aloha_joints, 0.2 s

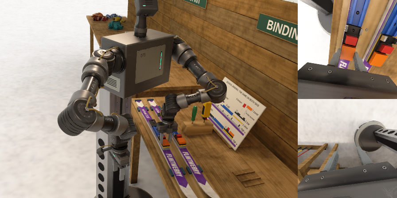R joints 77 56 -121 135 -63 -34 -89, 281 -340 952, 0 0 -100, -95 31 0, 58. L joints 70 -4 -129 125 -70 -38 8, 219 86 898, 0 0 -100, 53 85 0, 38. Torso joints 913. Base. Camera 1016 -1059 1836, -57 69 -44, 74 66 8
[1.213, -0.075, -2.258, 2.186, -1.223, -0.662, 0.140, 0.35, 1.345, 0.977, -2.116, 2.357, -1.097, -0.592, -1.559, 0.53, 0.913, 0.000, 0.000, 0.000]

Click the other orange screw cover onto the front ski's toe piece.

[1.213, -0.082, -2.261, 2.186, -1.233, -0.660, 0.153, 0.50, 1.346, 0.978, -2.117, 2.360, -1.099, -0.593, -1.557, 0.53, 0.914, 0.000, 0.000, 0.000]
